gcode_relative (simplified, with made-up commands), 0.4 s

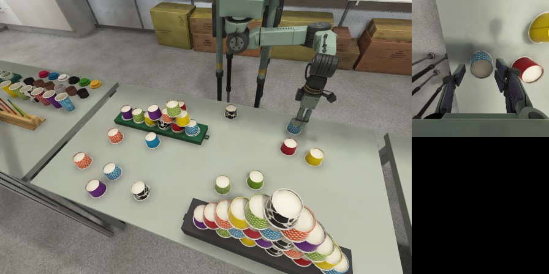R 574 360 890, 1 0 -100, 100 0 1, 62. Base. Camera 1234 217 1517, -57 -26 -78, -33 94 -7

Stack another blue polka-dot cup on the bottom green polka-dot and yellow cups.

G91 G1 X2.0 Y2.1 Z-21.5 A0.0 B0.5 C0.0 S62.0
